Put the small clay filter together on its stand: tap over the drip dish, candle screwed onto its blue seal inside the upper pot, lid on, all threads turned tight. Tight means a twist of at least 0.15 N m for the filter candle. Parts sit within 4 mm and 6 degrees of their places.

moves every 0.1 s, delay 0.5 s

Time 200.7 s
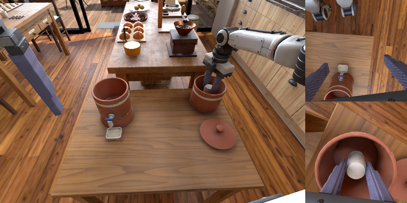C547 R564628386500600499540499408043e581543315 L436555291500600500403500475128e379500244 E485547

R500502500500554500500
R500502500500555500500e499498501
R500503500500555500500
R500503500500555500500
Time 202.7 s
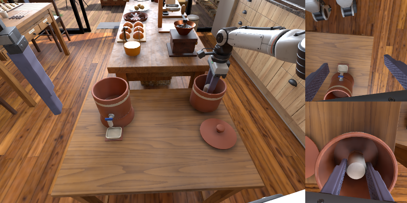C546 R564628386501600500517500598043e579539317 L436554291500600500403500475128e379500245 E485547

hold
R500503499499501500510
R500501499
hold
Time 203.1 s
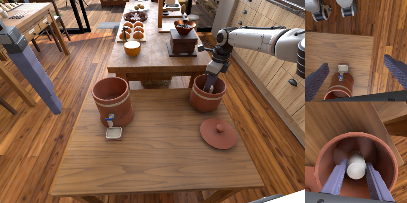C546 R564628386500600500564500577043e580539316 L436554291500600500403500475128e379500244 E485547

hold
hold
hold
hold
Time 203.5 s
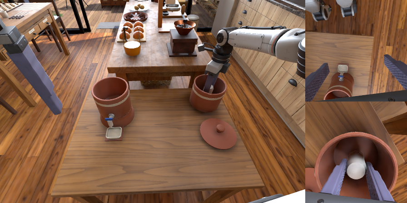C546 R564628386500600500565500576043e580539316 L436554291500600500403500475128e379500245 E485547

hold
R500490500
R500479500
R501472500501497500500
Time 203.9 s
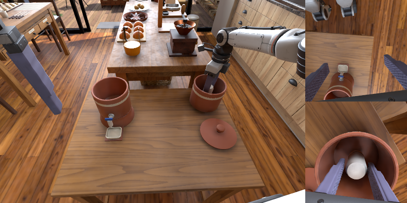C547 R564629386500600500565500576053e579539316 L436554291500600500403500475128e379500244 E485547

R500471498500493500494e505480497
R500474496500488500500e507482496
R500478494500485500487
R501481490500483500500
R499483487500482500481
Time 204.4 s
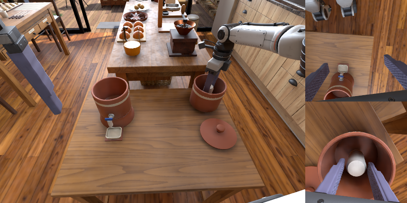C547 R564624386500600500565500576053e580536316 L436554291500600500403500475128e379500244 E485547

R499488483499483500500
R500493480499483500496
R500499479500483500500
R499503480500483500500
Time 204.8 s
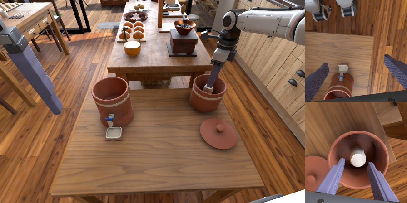C547 R564613384500600500552500586053e585529314 L436554291500600500403500475128e379500244 E485547

R499507481499484500500e513499491
R500508485500487500500e510498493
R500505491500492500500
hold
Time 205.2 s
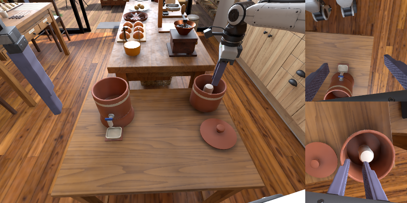C547 R564607379500600500530500595030e592525309 L436554291500600500403500475128e379500244 E485547

hold
hold
R500511500
R500523500
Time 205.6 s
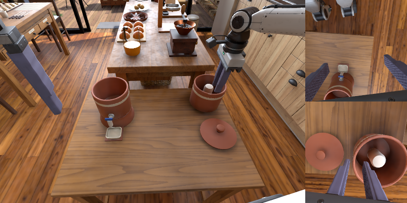C547 R564609370500600500505500600030e599524305 L436554291500600500403500475128e379500244 E485547

R500530500
R499531500
R499526500
R500519500500501500470
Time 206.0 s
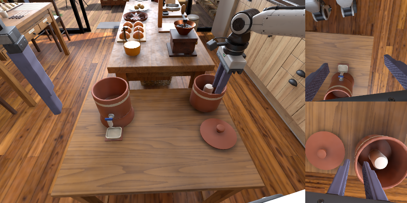C547 R564610368500600500501500600030e599524305 L436554291500600500403500475128e379500244 E485547

R500510500
R500504500
hold
hold
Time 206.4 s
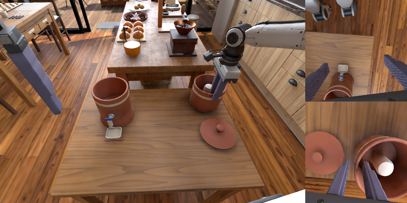C547 R563622368500600500501500600030e598529306 L436554291500600500403500475128e379500244 E485547

hold
hold
hold
R497493499500499500500
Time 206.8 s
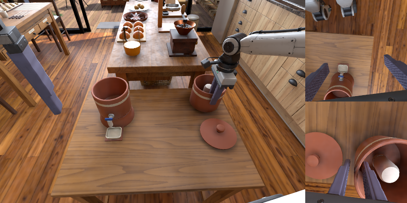C547 R563627368500600500502500600028e597532307 L436554291500600500403500475128e379500244 E485547

R493484499500497500500e499489499
R482472499501495500500
R471464500504494500500
R463456497504492501500
R459456495503491501500
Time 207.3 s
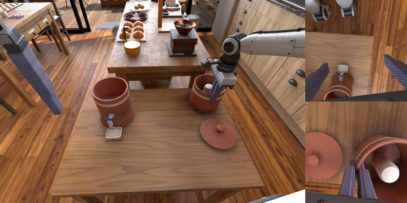C547 R563627368500600500502500600007e597532307 L436554291500600500403500475128e379500244 E485547

R456459496503491501500
R455462495503491501500e481481505
R455462495504491501500e480480504
R455463493504491501500e478481504
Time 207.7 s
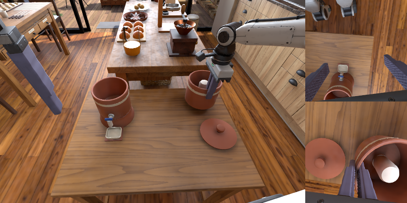C547 R555617366501600497494503600007e594527308 L436554291500600500403500475128e379500244 E485547

R454465493503491501500e474484505
R453466494503491501500e471485504
R453467494503491501500e470486503
R453467494503491501500e468486501
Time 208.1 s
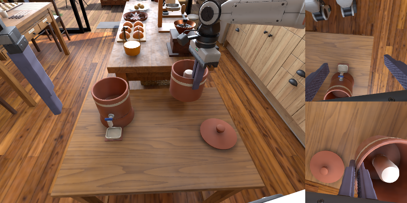C547 R538602364500600497482503598007e586520311 L436554291500600500403500475128e379500244 E485547

R451469493503491501500e465487500
R450471493503491501500e463490498
R449474493503491502500e461491496
R449477493503491502500e458494494
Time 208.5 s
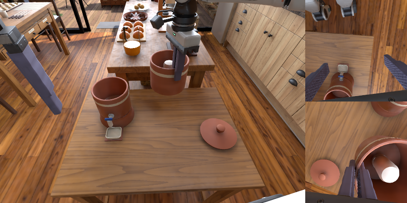C547 R515587360501600497467503594007e573513313 L436554291500600500403500475128e379500244 E485547

R447482493503492502500e455498492
R448490493503492502500e453502490
R456502495503492501500e461509490
R467513497503493501500e473512493
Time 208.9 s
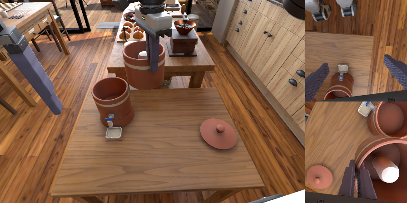C547 R493575357502600497454504589007e555509314 L436554291500600500403500475128e379500244 E485547

R481516499503496502500e489509499
R491513501503498502500e501504502
R497505502503499502500e506500503
R499499502e506497502
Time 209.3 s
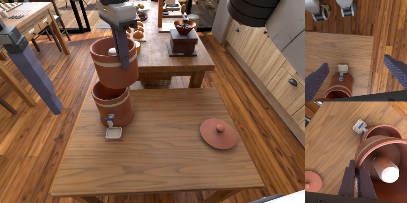C547 R471571354502600497442503581007e533510311 L436554291500600500403500475128e379500244 E485547

Re507496501
hold
R499495501503500503500
R499495501504500503500
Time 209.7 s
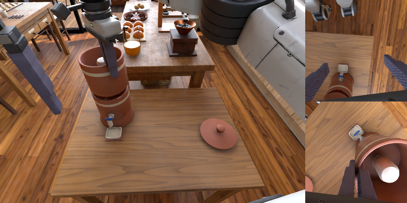C547 R464578352502600498437503578007e523516310 L436554291500600500403500475128e379500244 E485547

R499497502504500503500
R498500503504500503500
R497504503504500503500
R498507502
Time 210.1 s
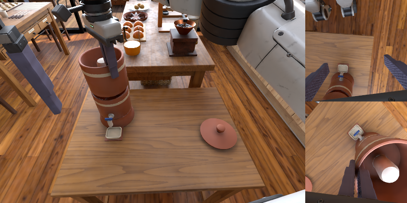C547 R464579353502600498437503577007e523516310 L436554291500600500403500475128e379500244 E485547

R499507500502500502500
R500503499501500501500
R500499500500500501500
R499497501
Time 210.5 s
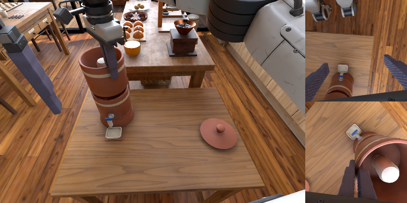C547 R463580353500600501437499577007e526515311 L436554291500600500403500475128e379500244 E485547

hold
hold
R499500501500500500517
hold
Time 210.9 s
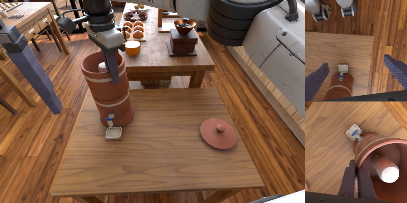C547 R463584353500600500437500577007e527517312 L436554291500600500403500475128e379500244 E485547

R500501500
hold
hold
R500501499
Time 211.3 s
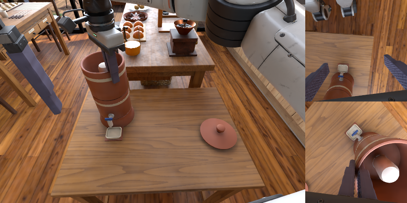C547 R463584353500600500437500577007e526518312 L436554291500600500403500475128e379500244 E485547

hold
hold
hold
R500489500
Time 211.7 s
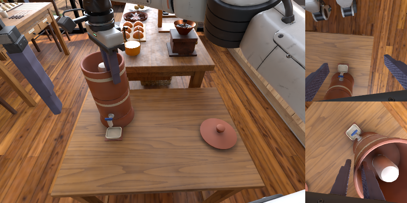C547 R463584354500600500437500577024e526518312 L436554291500600500403500475128e379500244 E485547

R500475500e495487494
R502461500501499500500e495480492
R508454499502497499500e501478492
R523465497503494499500e525475500
R538482496504493499506
R547502495505492499500
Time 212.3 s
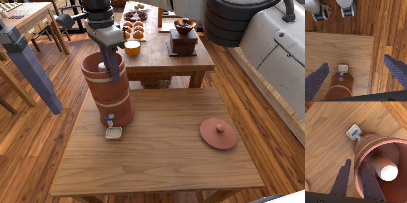C547 R463581353500600500437500577024e525517311 L436554291500600500403500475128e379500244 E485547

R548518494504492498510
R547528494504492498500
R545532494504491498504e549503502
R544533494504491497500e545505499
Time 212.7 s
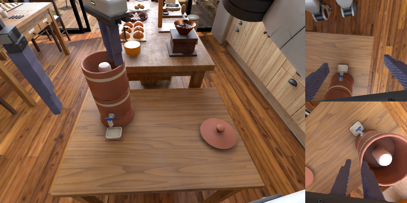C546 R470565353501600504432498573024e529507309 L436554291500600500403500475128e379500244 E485547

R543534494504492497504e542508497
R542536494504492497500e540511496
R542535494504492497504e538512494
R542535494504492497500e537513492
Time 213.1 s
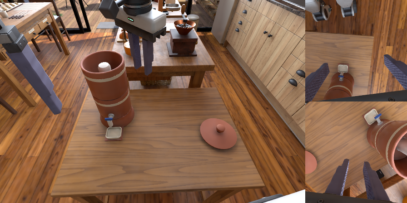C547 R491573350502599512423494564038e556504312 L436554291500600500403500475128e379500244 E485547

R542535495504492497504e536516491
R543535495504492497500e535516489
R543535495504492496500e535518487
R543534495504492496500e536527485
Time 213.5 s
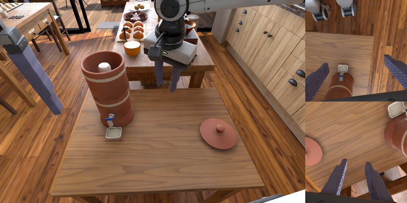C547 R510589348504598519415493553046e575508311 L436554291500600500403500475128e379500244 E485547

R543533495504492496500e539533481
R545531495504493496500e538533476
R546530494504493496503e537532470
R546527494504492496500e536530464
